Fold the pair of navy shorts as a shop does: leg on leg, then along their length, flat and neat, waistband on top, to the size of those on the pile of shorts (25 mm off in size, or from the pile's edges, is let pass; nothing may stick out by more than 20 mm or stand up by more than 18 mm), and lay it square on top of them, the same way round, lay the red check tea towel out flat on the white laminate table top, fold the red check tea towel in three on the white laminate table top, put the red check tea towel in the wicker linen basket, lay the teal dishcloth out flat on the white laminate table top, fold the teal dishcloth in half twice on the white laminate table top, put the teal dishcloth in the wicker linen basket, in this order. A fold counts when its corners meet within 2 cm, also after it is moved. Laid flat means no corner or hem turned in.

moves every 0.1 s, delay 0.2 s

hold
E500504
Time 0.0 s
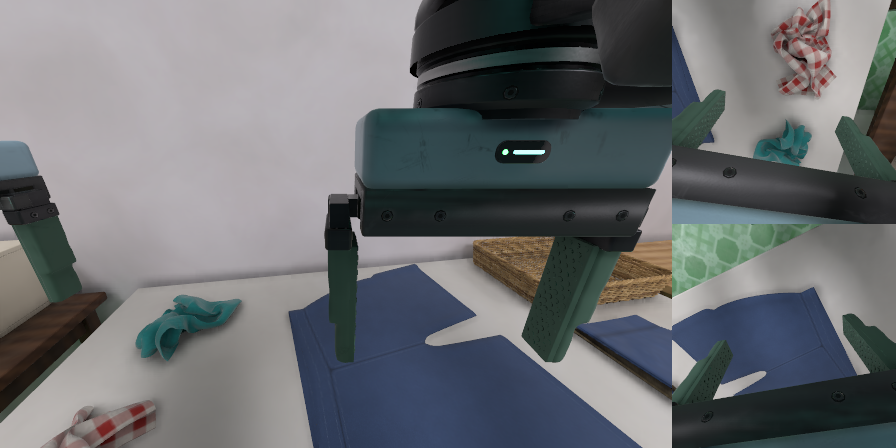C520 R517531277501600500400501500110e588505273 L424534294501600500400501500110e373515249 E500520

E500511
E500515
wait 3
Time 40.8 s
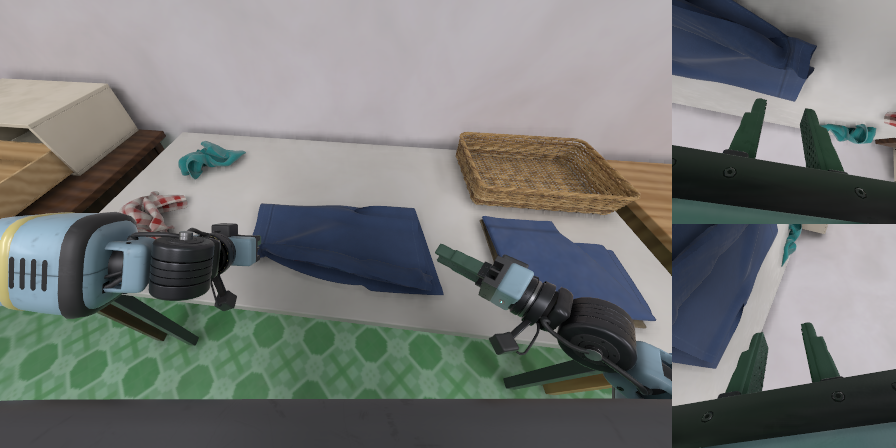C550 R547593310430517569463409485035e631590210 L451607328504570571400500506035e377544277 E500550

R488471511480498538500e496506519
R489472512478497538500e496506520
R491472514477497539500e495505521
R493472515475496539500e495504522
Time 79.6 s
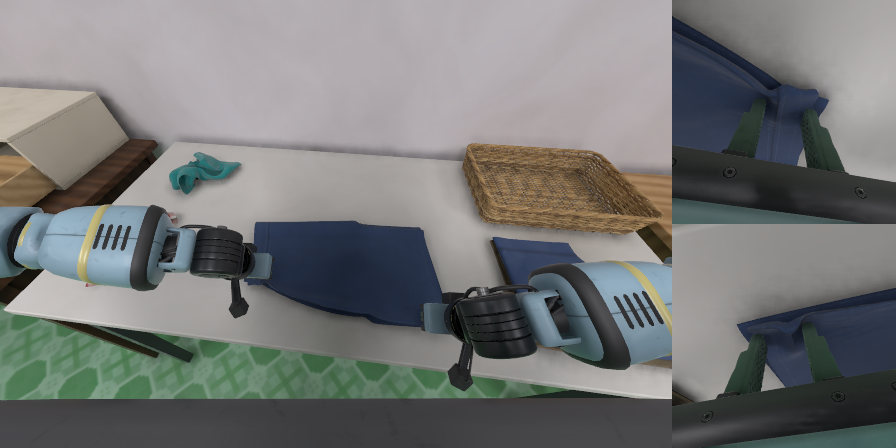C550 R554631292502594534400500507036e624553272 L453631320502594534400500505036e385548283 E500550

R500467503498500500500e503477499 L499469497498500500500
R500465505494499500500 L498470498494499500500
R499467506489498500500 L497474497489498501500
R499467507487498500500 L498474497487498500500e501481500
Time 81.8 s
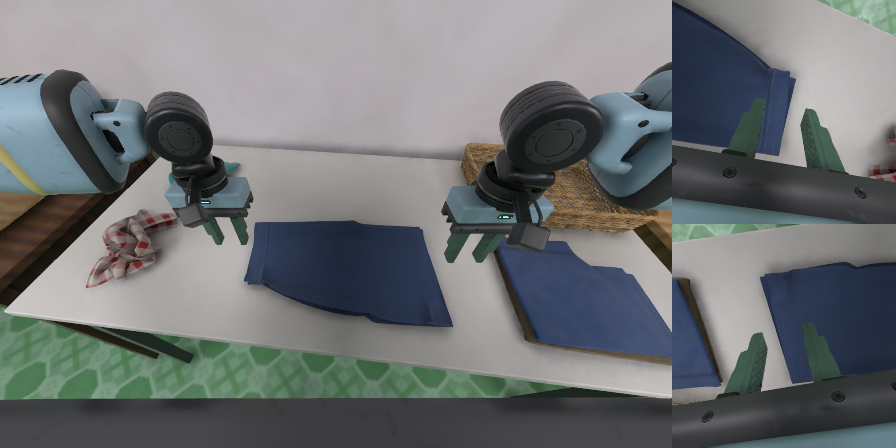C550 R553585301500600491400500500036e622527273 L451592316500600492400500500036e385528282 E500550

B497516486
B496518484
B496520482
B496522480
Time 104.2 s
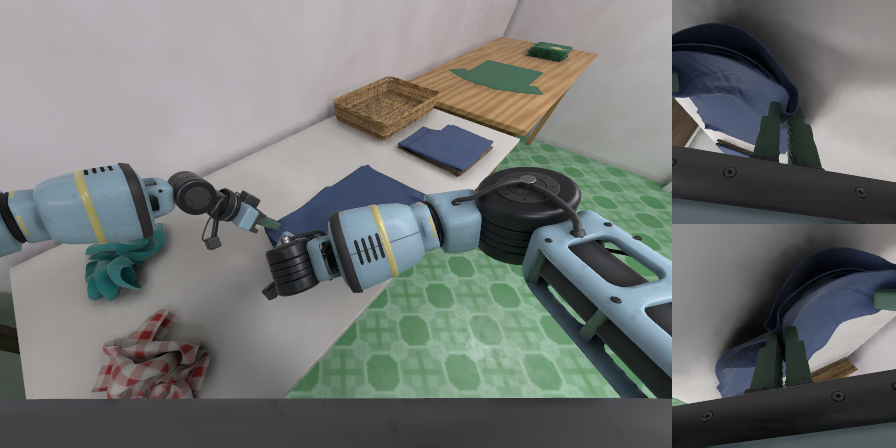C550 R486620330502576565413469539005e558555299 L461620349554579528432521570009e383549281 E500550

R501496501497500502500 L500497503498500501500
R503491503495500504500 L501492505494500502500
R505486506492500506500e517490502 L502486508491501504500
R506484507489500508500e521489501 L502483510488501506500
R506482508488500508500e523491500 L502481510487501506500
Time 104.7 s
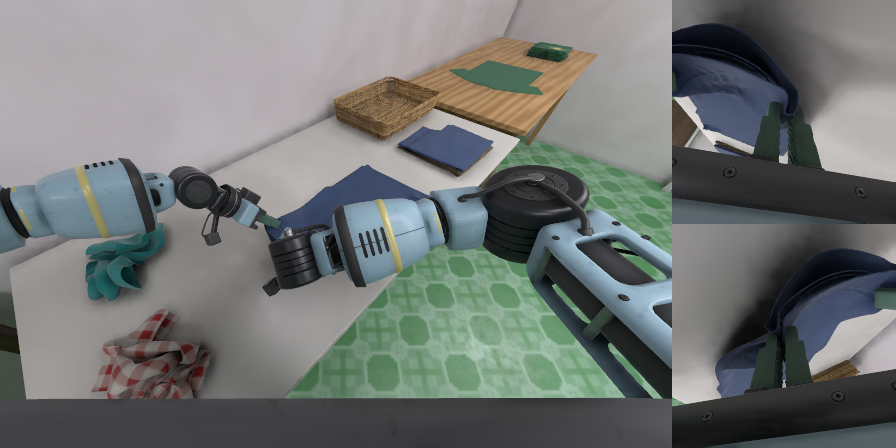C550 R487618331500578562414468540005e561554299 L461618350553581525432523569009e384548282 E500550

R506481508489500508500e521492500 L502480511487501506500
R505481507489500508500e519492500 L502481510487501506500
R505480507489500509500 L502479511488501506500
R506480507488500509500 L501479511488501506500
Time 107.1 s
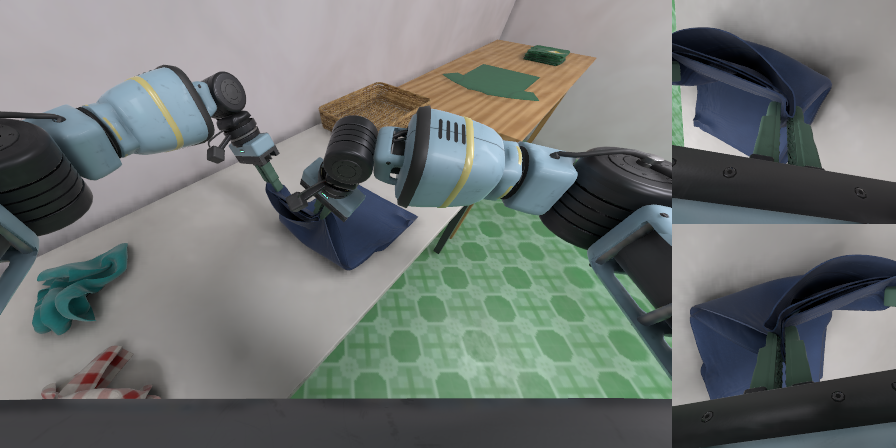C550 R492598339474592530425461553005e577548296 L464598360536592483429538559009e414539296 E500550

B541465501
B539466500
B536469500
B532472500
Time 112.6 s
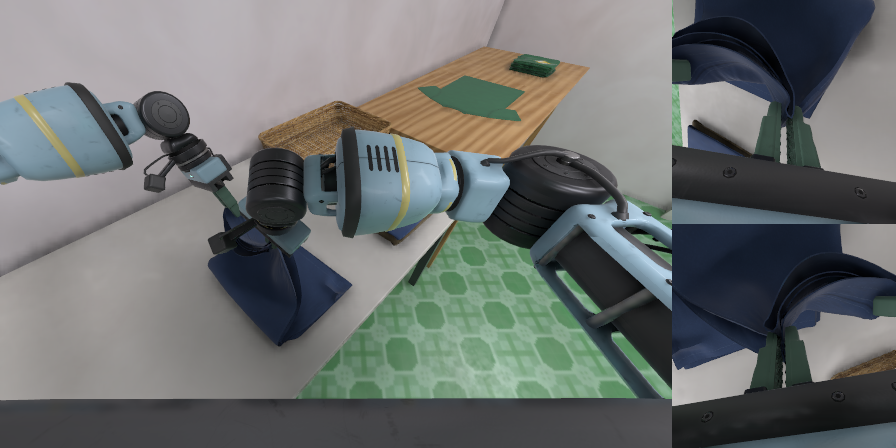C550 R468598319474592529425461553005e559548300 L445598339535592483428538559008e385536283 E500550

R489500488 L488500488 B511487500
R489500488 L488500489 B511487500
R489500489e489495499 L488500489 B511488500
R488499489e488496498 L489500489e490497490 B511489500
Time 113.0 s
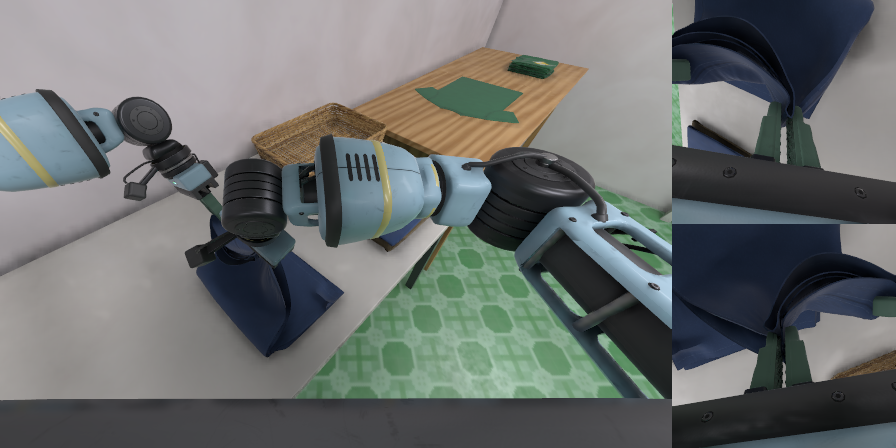C550 R463598314474592529425461553005e554549300 L439598334535592484428538559008e380537279 E500550

R488499490 L489500490 B510489500
R489500490 L489500490 B510489500
R491500491 L490501489 B509490500
R491500491 L490500491 B509490500
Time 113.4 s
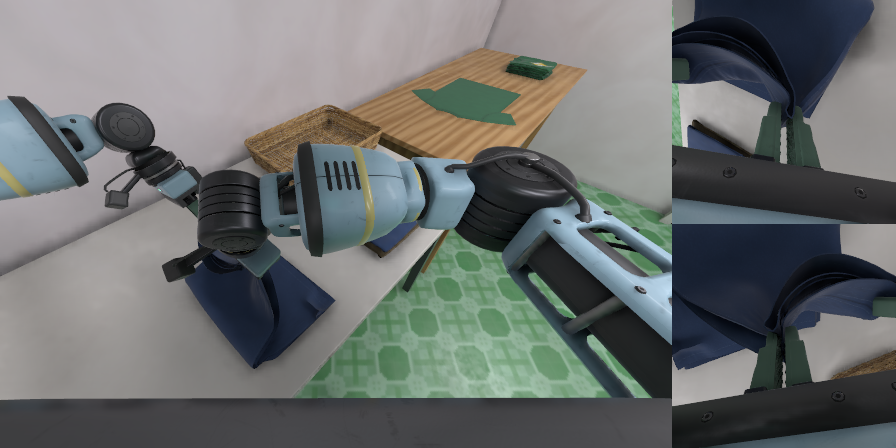C550 R457598309474592529425461553005e549548299 L434599329536592484428538559008e375536274 E500550

R491500491 L491500492 B509491500
R491500491 L492500492 B508491500
R492500493 L492500493 B507492500
R493500493 L492499493 B506493500
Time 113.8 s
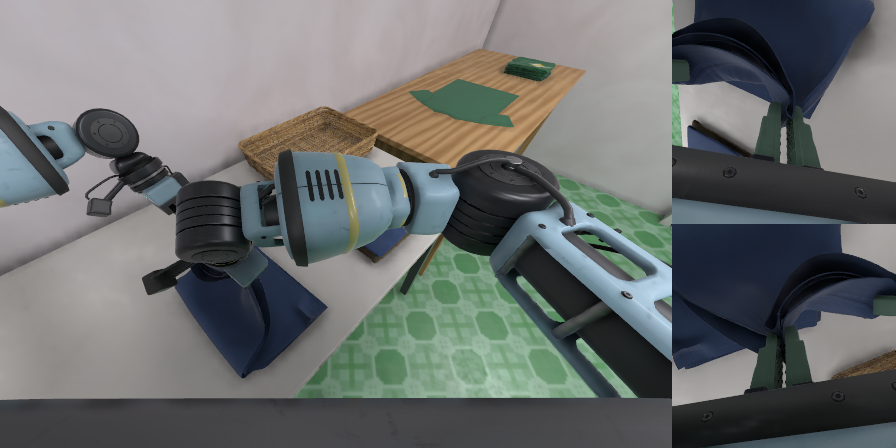C550 R453598306474592529425461553005e544548298 L430599325536592483428538559008e371537270 E500550

R494499493 L493499494 B506494500
R494500494 L494500494 B506494500
R495500496 L495500495 B505494500
R496500496 L496500496 B504495500
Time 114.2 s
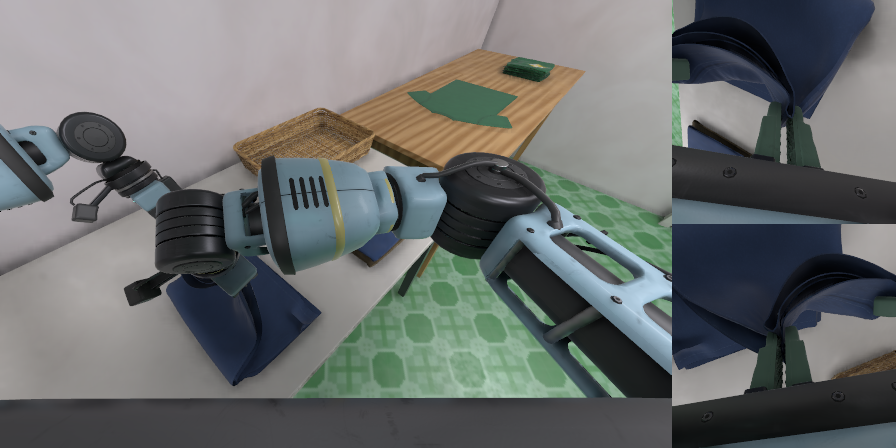C550 R450598303474592529425461553005e541549297 L427599323535592484428538559008e369537267 E500550

R497499496 L497500497 B503497500
R497500497 L497500497 B502498500
R498500499 B502498500
R499500499 L499500499
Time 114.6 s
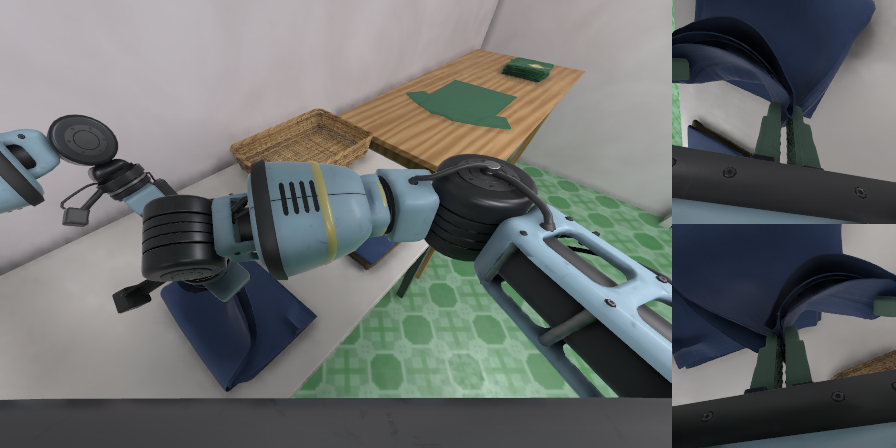C550 R448598301473592529425461553005e538549297 L425599321535592483428538559008e367537264 E500550

hold
hold
hold
hold
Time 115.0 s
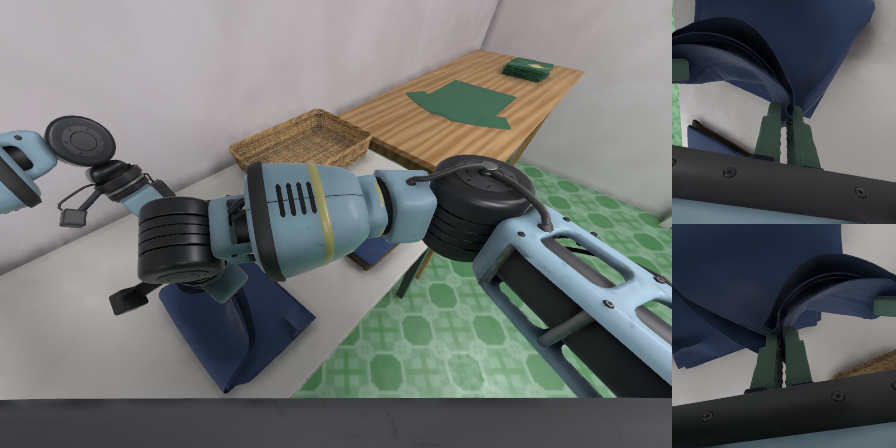C550 R448598300474592529425461553005e538549296 L424599320535592483428538559008e367537263 E500550

hold
R501502501498500502500 L501502502499501502500
R502504503496501504500 L502504503497501505500
R504507506494502506500 L504506506495502508500
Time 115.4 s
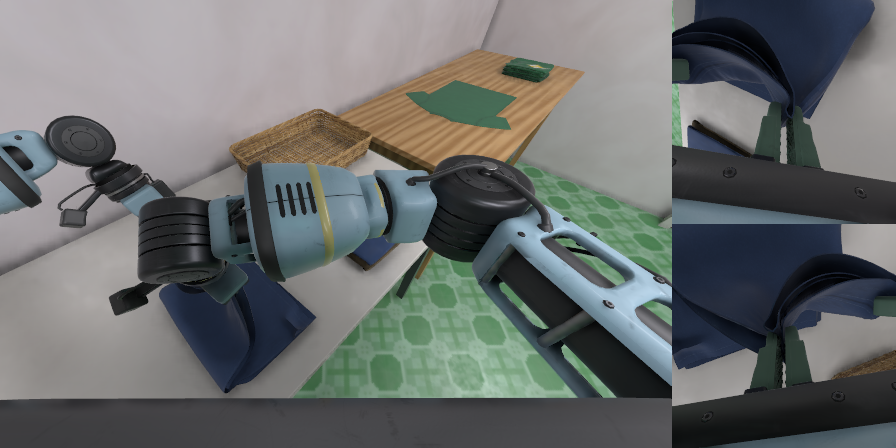C550 R448599300474592529425461553005e538549296 L424599320535592483428538559008e367537264 E500550

R505508507493502508500 L504508508494502510500
R505509507492502509500 L505509508494502511500
R505509506492502509500 L505509507494502511500
R505509506492502508500 L504508507494503511500
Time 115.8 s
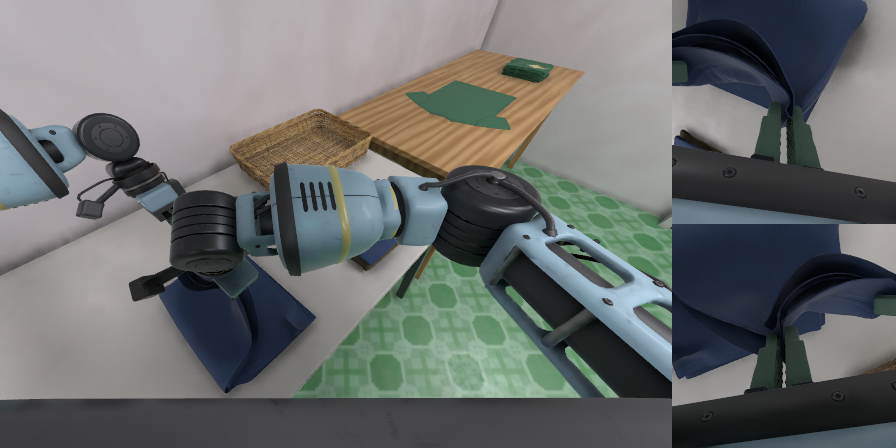C550 R449601302468592524428460557005e544554297 L426601322527594478427535558008e372537271 E500550

R505508506492502508500 L504508508494503511500
R505509507492502509500 L505508508494502511500
R505509507492502509500 L505508508493502511500
R505509507492502509500 L504507508493503511500
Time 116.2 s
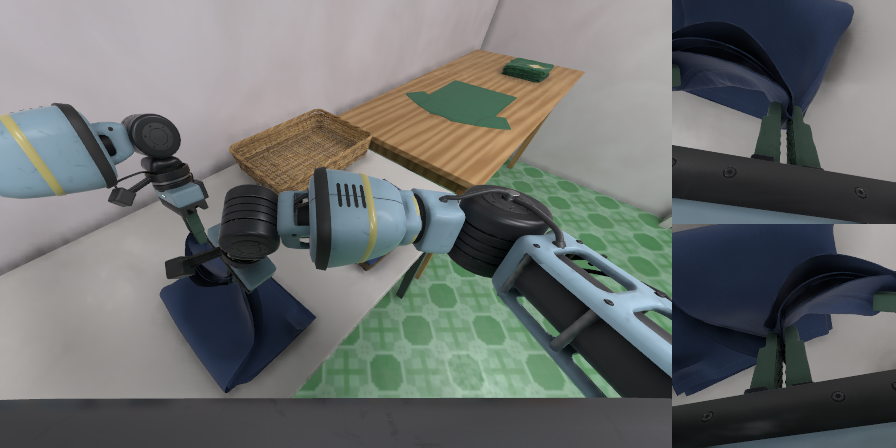C550 R451605305457589514435459564005e552561297 L427605325511594468424528558008e382536281 E500550

R504508507492502509500 L504508507494503510500
R505508507492502509500 L504508507494502510500e530502518
R505509507492501508500e515513495 L504508507494502511500
R506511508492501508500e514513495 L506510509495503510500
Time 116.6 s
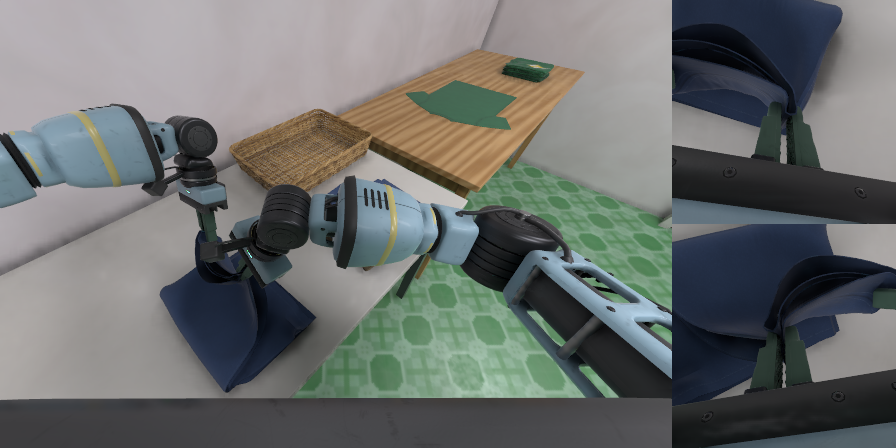C550 R453609308444583504444459572005e560569296 L430609329493590458422521558007e394538290 E500550

R507513509492501508500 L507513510496504509500
R507514509492500508500 L507514511497503509500
R507513510492500508500 L507513511498503509500
R508514509492501508500 L508514510497503508500
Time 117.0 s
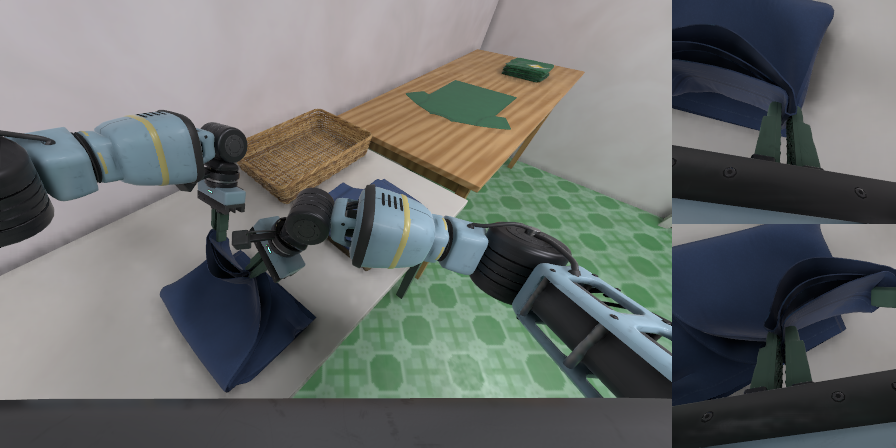C550 R456614311435576496450461578005e566575293 L432613332478584451421514560007e408541296 E500550

R508515509492501508500 L508514510497503508500
R508514509492500508500 L507514511497503509500
R507513509492500508500 L507513510497504509500
R506511507493500506500 L506511508498503507500
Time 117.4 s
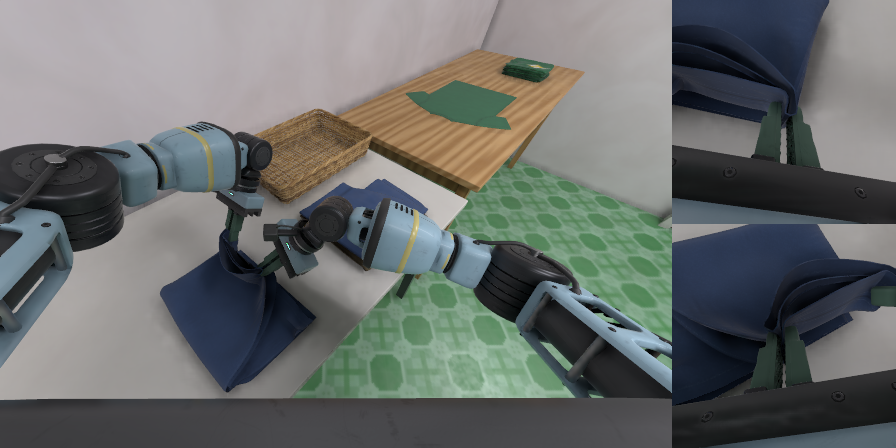C550 R459620315426566488455465582005e569583289 L435619337465578449423507563007e424549300 E500550

R504508505495500504500 L504507506499502505500
L502503503
R500502500
hold
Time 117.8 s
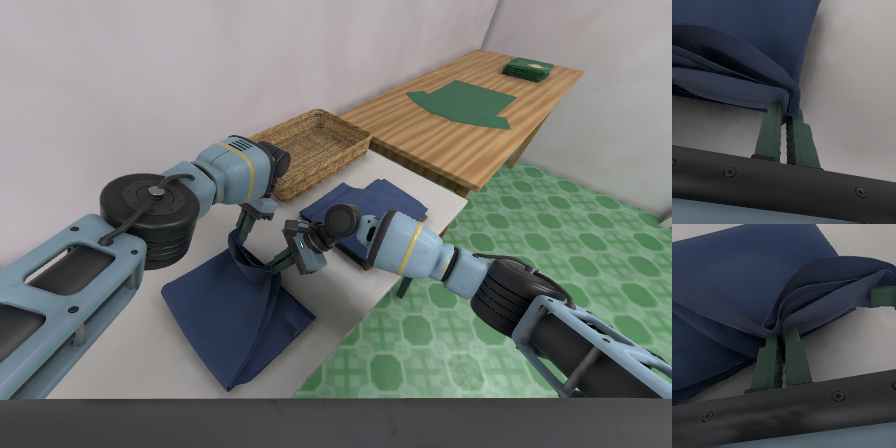C550 R462624319420557481458470586005e569589286 L437624340455572447425501566007e442559299 E500550

hold
L500500500
hold
R500500500499500501500
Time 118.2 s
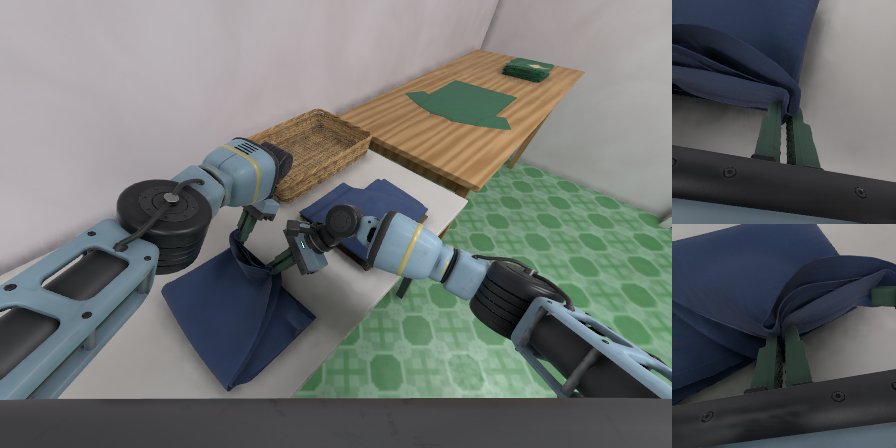C550 R462625319420557481458470586005e569589285 L438624341455572448425501566007e444560299 E500550

R501501501497500502500 L501501501
R503502502495499504500 L501502503501500499500
R504503503493498505500 L502504504502501498500
R505504504492498506500 L502504504503501498500
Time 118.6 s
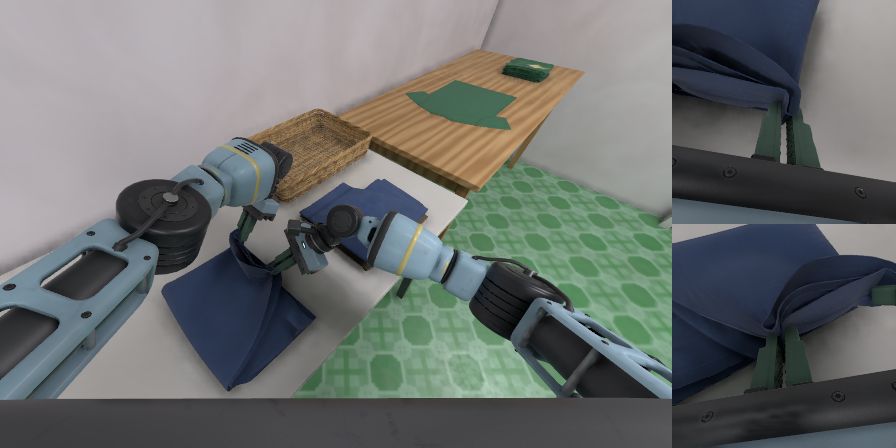C550 R462625319419556480459471586005e569590285 L438625341455572448425501566007e445560299 E500550

R506504504491498506500 L502504504504501498500
R506503504492498506500 L502503504504501497500
R504503502494499504500 L502502504
R503502501496499503500 L501502503502500499500
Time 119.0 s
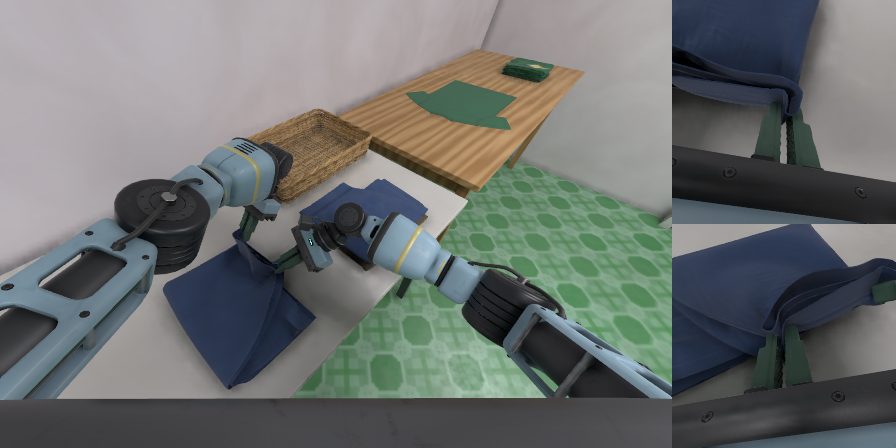C550 R464626320416546472458477588005e566592283 L439626342456575451425500567008e443559299 E500550

hold
hold
R501500500
hold
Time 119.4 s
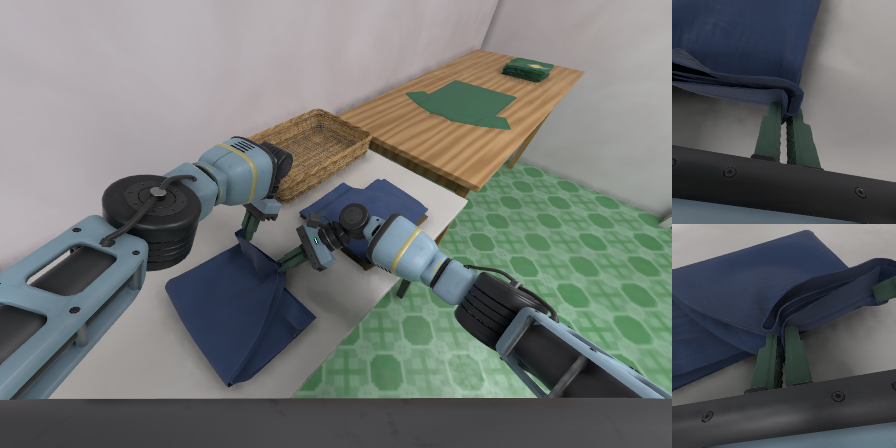C550 R466627321414540468458481589005e564593282 L440627343458578453426500567008e441558299 E500550

R501500500499500500535 L499500500500500500532
hold
hold
L500500500
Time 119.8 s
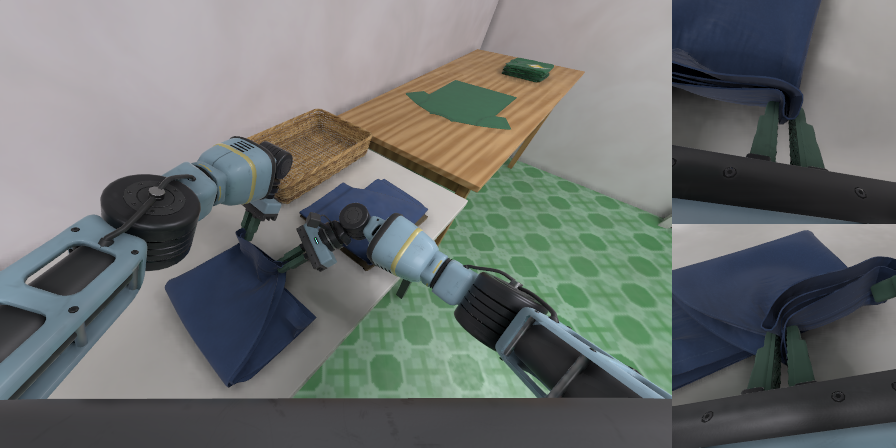C550 R466627321414539468458482589015e564593282 L439627343458578453425500567019e441558299 E500550

hold
hold
hold
L500500500
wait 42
R501500500501500499500
R504498502502499498500 L501497501501500499500
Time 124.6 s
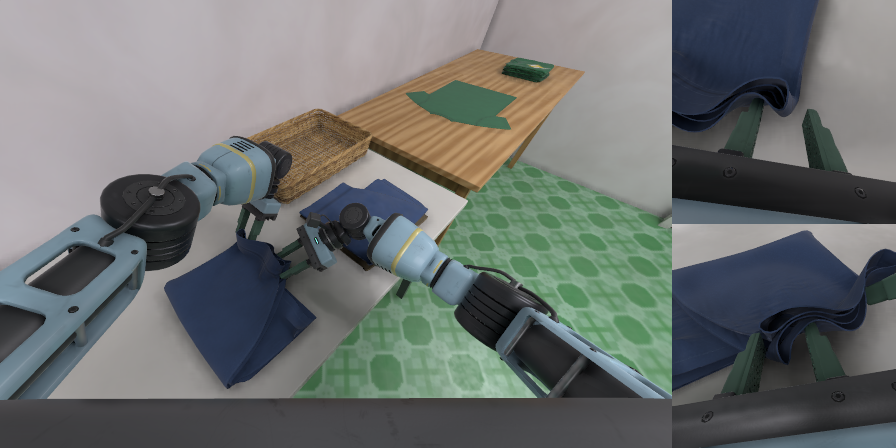C550 R466627321414539468458482589040e564593282 L439627343458578453426500567040e441558299 E500550

R507495504503498496500 L503494503503500497500
R511492506504498494500 L505490504505500495500
R514490506505498493500 L506488504507500494500
R514487505506498493500e514484510 L505486504507500494500
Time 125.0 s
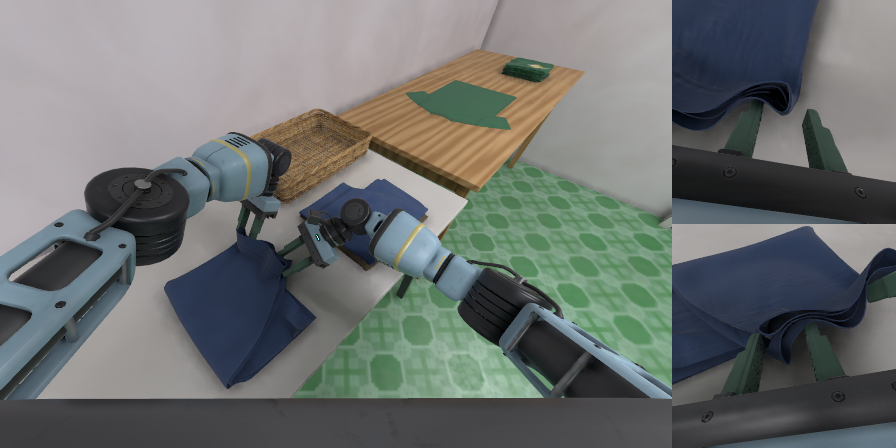C550 R467626322416543468457481588040e565592284 L440626344460580455426500567040e438556300 E500550

R511486502506497493500 L503485503506500494500
R508486499506497491500 L501486502505500494500e479480498
R506487497507497489500 L499486501505499493500
R505485496508497489500 L498485500505499493500
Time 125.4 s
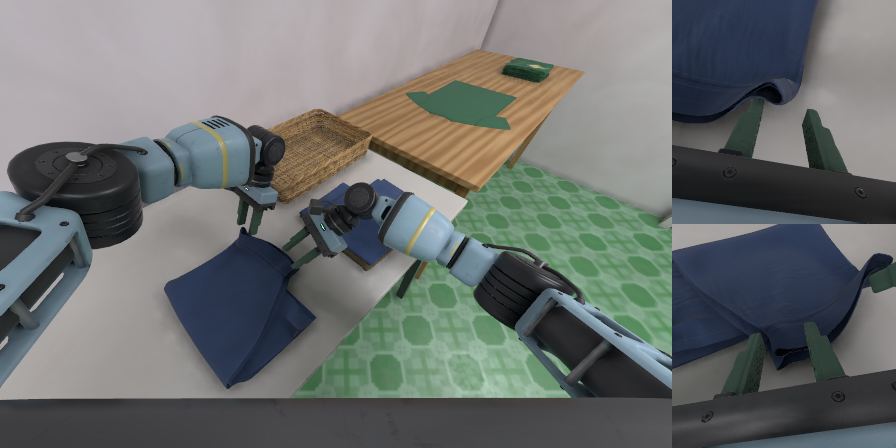C550 R473620324423555469451478584040e570586287 L442619345468588464426500567040e428547301 E500550

R504483495507497489500 L498484500504499493500
R504483494507498490500 L498484501504499493500
R505482495507498490500 L497484501505499493500
R505482495507497490500 L497483500505500493500
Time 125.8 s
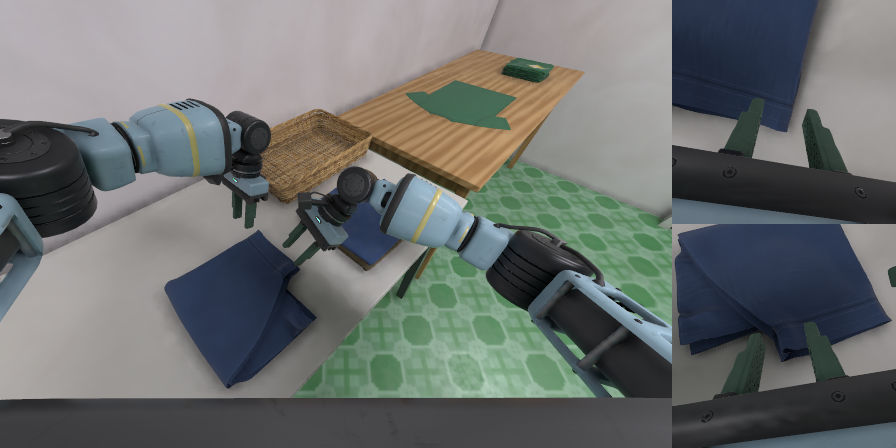C550 R475615322433569472444478580040e573577292 L442614346476592469425503566040e418540299 E500550

R504482495507497489500 L497483500504500493500
R504482494506497489500 L498483501504499493500
R504482495506497490500 L498485501504499494500
R504486496505498492500 L499487500504499495500e487490494
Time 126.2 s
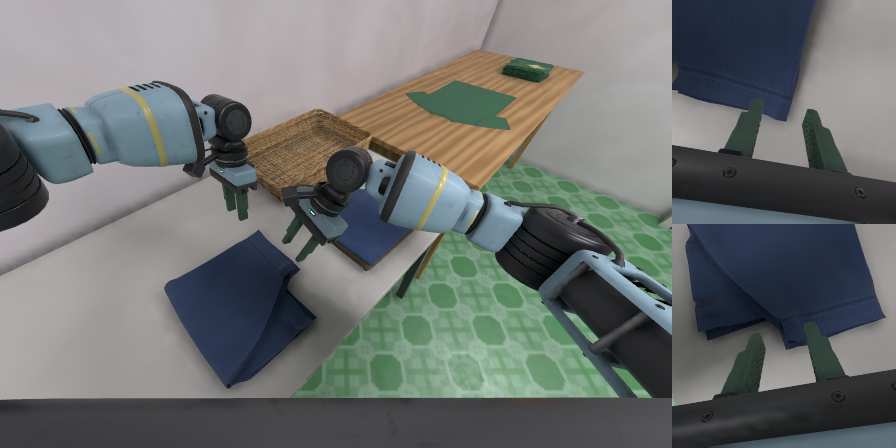C550 R477606320447582479437479575040e574568295 L441605346488596477425507566040e408535296 E500550

R503490497504499495500e499485504 L499491500503500496500
L499495500501500498500
hold
hold
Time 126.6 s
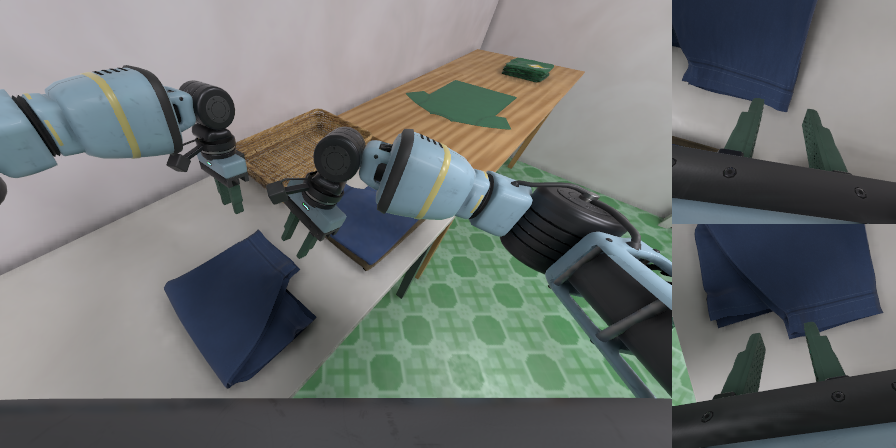C550 R479600318456589484433480572040e573561298 L440600346495598482425508566040e402532293 E500550

hold
B500500501
B499501508
B498502520
R499500499500500499500 B498503534
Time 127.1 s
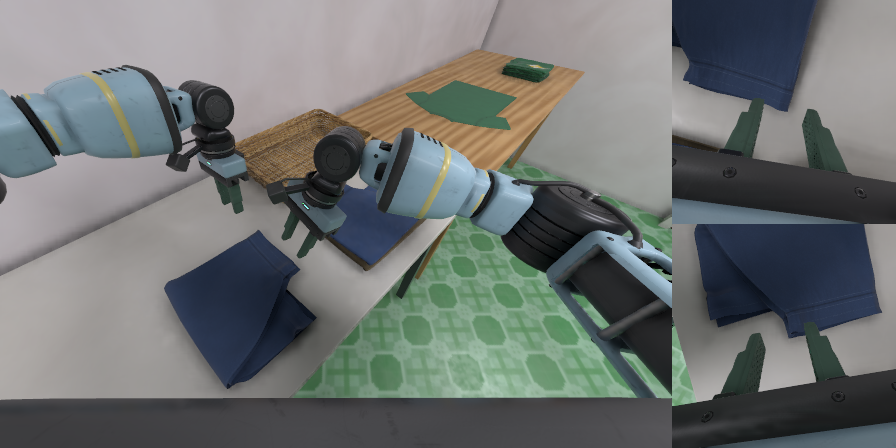C550 R479600318456588484433481572040e573560298 L440600346495598481425508566040e402531293 E500550

L499500500 B497505547
B496506558
B495506566
B494507571
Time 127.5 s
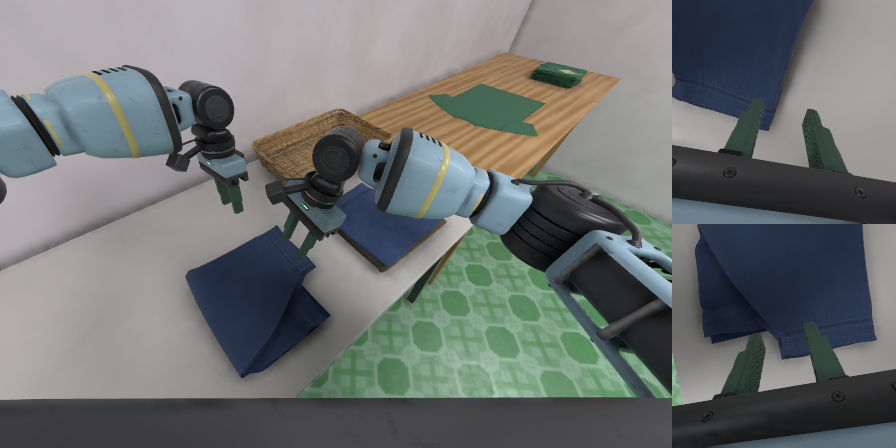C550 R479600318457589483433481572040e572560298 L440600346495598481425508565040e402531293 E500550

B494507574
B494507575
B495507573
B495506568
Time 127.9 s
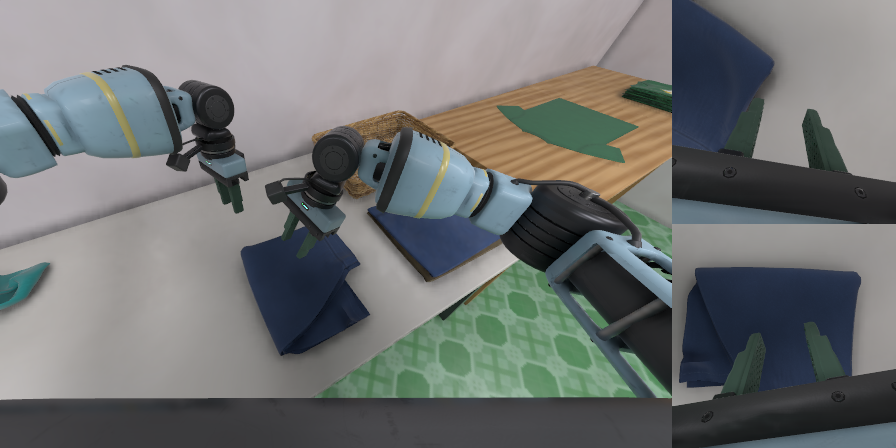C550 R479600318457589483433481572040e573560298 L440600346495598481425508566040e402531293 E500550

B495505559
B496505549
B497504538
B498503526
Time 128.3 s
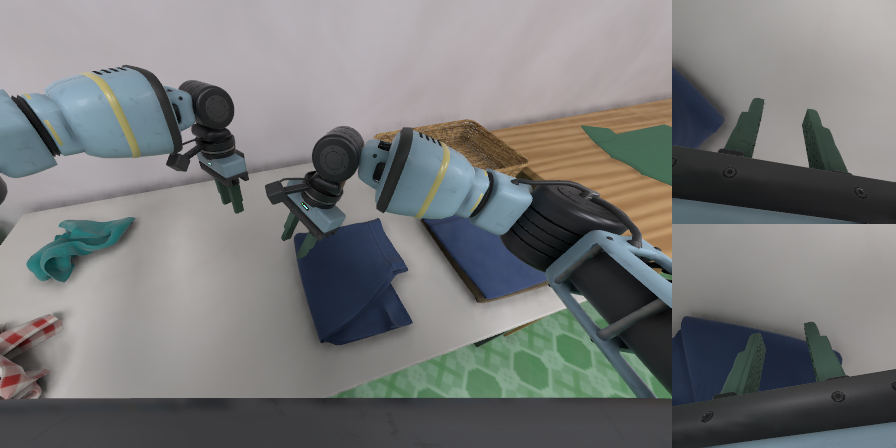C550 R479601318457589483433481572040e571560299 L440600346495598481425509566040e400531291 E500550

R501500501 B499501512
hold
hold
hold
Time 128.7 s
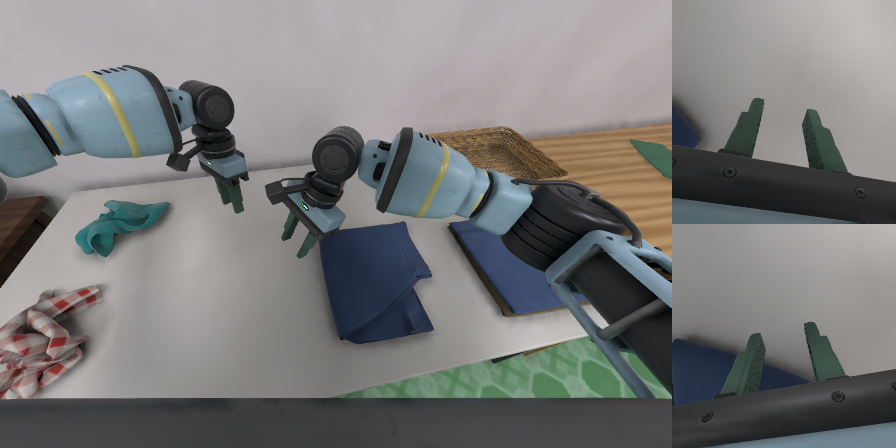C550 R479600318457589484433481572040e573560298 L440600346495598481425509566040e403531293 E500550

hold
R501501498501498499526 L502501500501504499526
R503501496501496498500 L506501499501508499500
R505502494502495497500 L510502499502512499500
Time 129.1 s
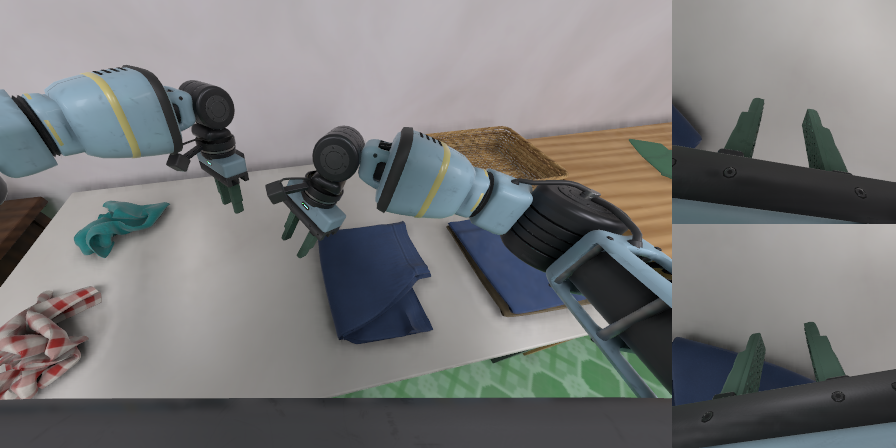C550 R479600318457589484433481572040e573560298 L440600346495598481425509566040e402531293 E500550

R506503493502493496500 L512503499502515498500
R507503493502492495500 L513503499502516498500
R507503492502492495500 L513503499503517498500
R507503491503492496500 L514503499503517497500
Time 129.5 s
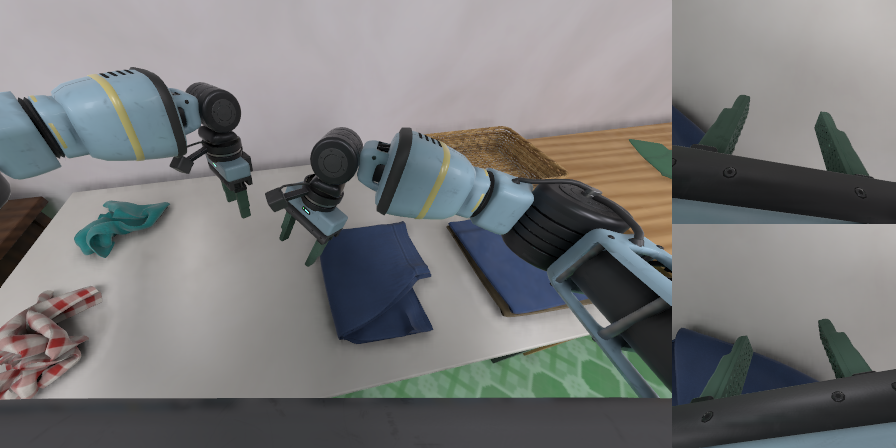C550 R481601316462591483427482566066e573559298 L444601346494599485437508577066e403532294 E500550

R507503492503492496500 L513503499502517497500e502500501
R506503492502492496500 L513503499502517498500e503499501
R506503492502491495500 L514502499503517498500e503498501
R507503492502491495500 L514503498503517497500
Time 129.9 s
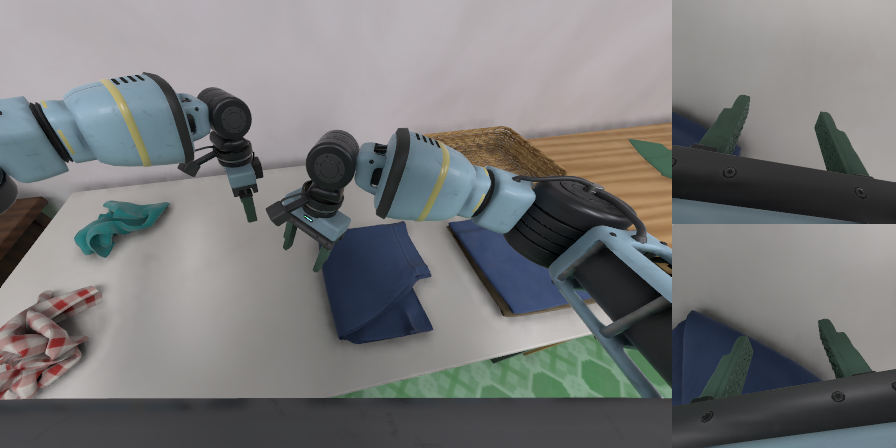C550 R483602313469594482420485558066e573558298 L449602346495599490456507590066e404532294 E500550

R507502492503492496500 L513503499503517497500
R507503492503492496500 L513503499502516498500
R507503493502492495500 L514502499502516498500
R507503493502492495500 L514503498502517498500
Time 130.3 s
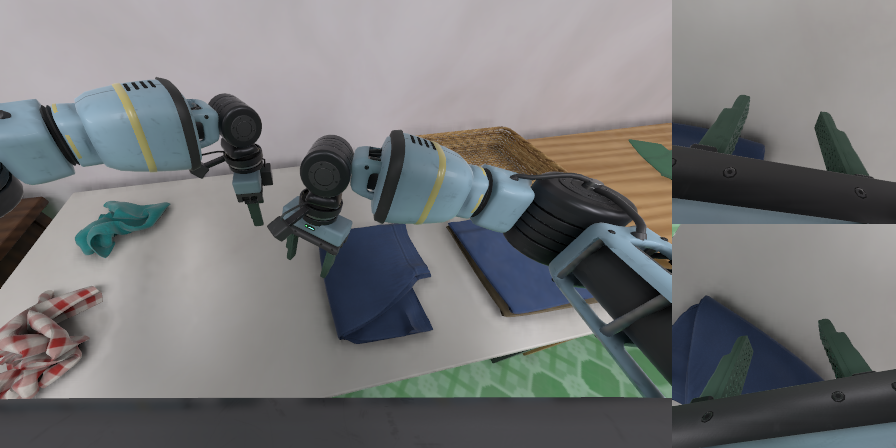C550 R487604309479596482411489545066e572556299 L456604345497600496484504599066e404533294 E500550

R506503492502492496500 L514503498503517497500
R506503492502492496500 L514503499503517497500
R506503492503492495500 L513503499503517498500e502501501
R506502493503492495500 L514503499503517498500e504500502
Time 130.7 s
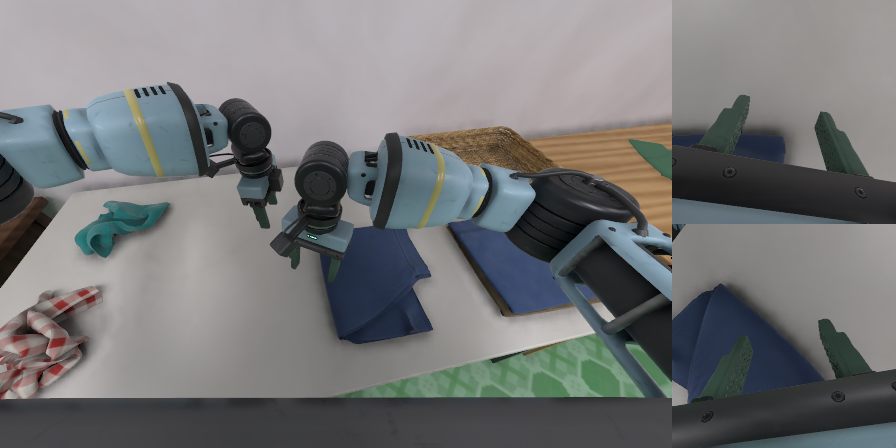C550 R489605306487598484407493535066e571555299 L461605344499600499506501600066e405534295 E500550

R507502493502492496500 L514503499502516498500e503501501
R507502493502492496500 L514502498502516497500e502503501
R507503493503492495500 L514503498502517497500e502503501
R506503492503492495500 L514503499503517498500
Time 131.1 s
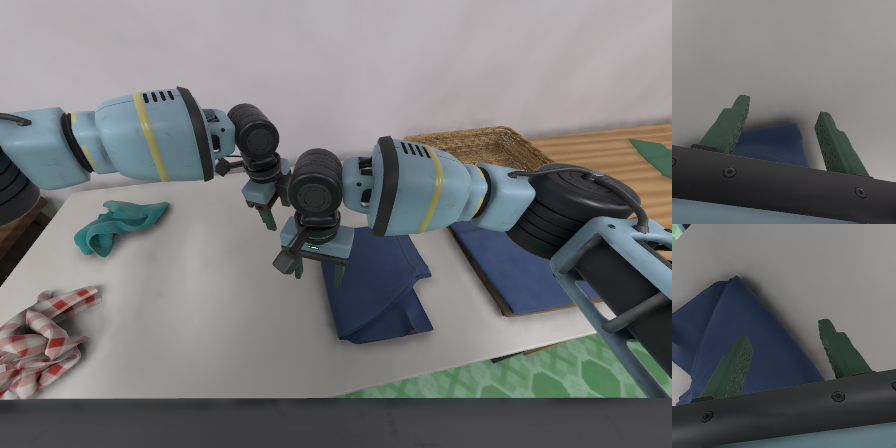C550 R492606302496599487402499521066e570554299 L468606344503600504534495594066e407535295 E500550

R507503493502492496500 L514503498503517498500
R507502493502492496500 L514502498503517498500
R507502493502492495500 L514503498502517497500
R506502493503492495500e496493501 L514503498502517497500
